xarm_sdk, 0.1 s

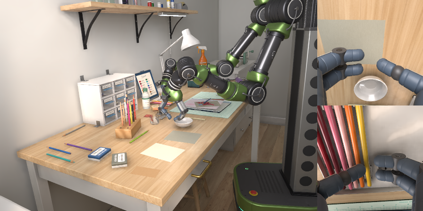R 662 -88 748, -2 1 -100, -35 -94 0, 11, tips 0 -14 129, 12 14 130, -12 14 131. L 552 440 817, 0 0 -100, 94 -34 0, 17, tips 0 18 129, 12 -16 131, -12 -16 131. Base. Camera 402 1458 1188, 19 -94 -28, -98 -19 -6
right.set_servo_cartesian([662.4, -88.0, 748.1, -179.9, 1.5, -20.2])
right.set_gripper_position(76)
right.move_thumb(0.0, -14.4, 129.1)
right.move_index(11.5, 13.5, 130.4)
right.move_middle(-11.5, 14.3, 131.1)
left.set_servo_cartesian([552.5, 440.3, 817.3, -180.0, 0.0, 70.0])
left.set_gripper_position(113)
left.move_thumb(0.0, 17.5, 129.4)
left.move_index(11.5, -16.3, 131.0)
left.move_middle(-11.5, -16.4, 130.8)
base.move(0.0, 0.0, 0.0)

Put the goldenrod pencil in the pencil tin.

right.set_gripper_position(84)
right.move_thumb(0.0, -15.0, 129.7)
right.move_index(11.5, 13.9, 130.6)
right.move_middle(-11.5, 14.7, 131.0)
left.set_servo_cartesian([552.5, 440.4, 817.1, -180.0, 0.0, 70.0])
left.set_gripper_position(111)
left.move_thumb(0.0, 17.3, 130.2)
left.move_index(11.5, -16.4, 130.9)
left.move_middle(-11.5, -16.3, 130.8)
base.move(0.2, 0.1, 0.0)
